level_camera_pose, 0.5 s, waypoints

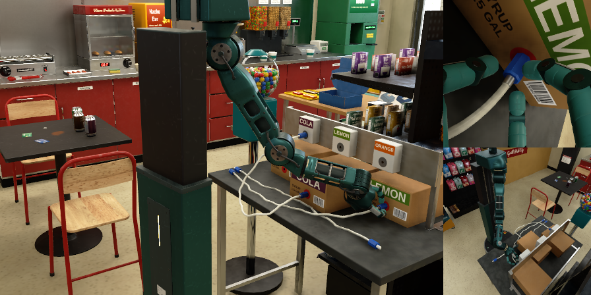R 549 682 1479, 73 50 46, 67 -44 -60, 32, tips 0 -30 150, 13 8 152, -24 14 150. Base. Camera 739, 0 31 95, 100 0 0
R637671620573550546567456440032t500500500i500500500m500500500 B500500500

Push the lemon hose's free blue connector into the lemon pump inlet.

R637670619573550546567457440032t500501502i506503500m500500502
